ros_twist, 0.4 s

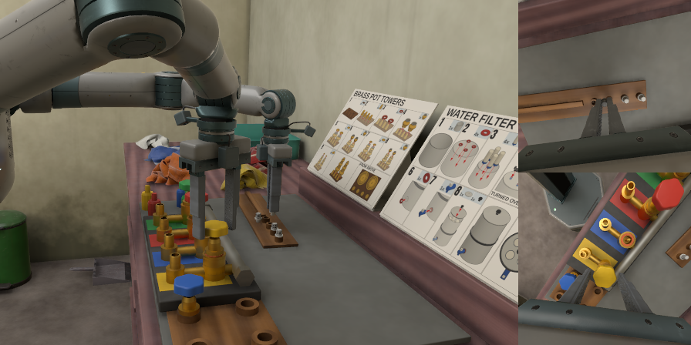R 516 -235 957, 0 0 -100, 89 46 0, 64. L 725 39 896, 1 0 -100, -5 -100 -1, 13. Base. Camera 344 -1045 1277, 29 92 -25, 96 -29 4

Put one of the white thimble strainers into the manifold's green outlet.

right_twist: {linear: {x: 0.001, y: 0.001, z: 0.000}, angular: {x: 0.00, y: 0.01, z: 2.09}}
right_gripper: {position: 0.064}
left_twist: {linear: {x: -0.176, y: 0.022, z: 0.120}, angular: {x: 0.00, y: 0.00, z: 0.00}}
left_gripper: {position: 0.008}
cmd_vel: {linear: {x: 0.000, y: 0.000}, angular: {z: 0.000}}
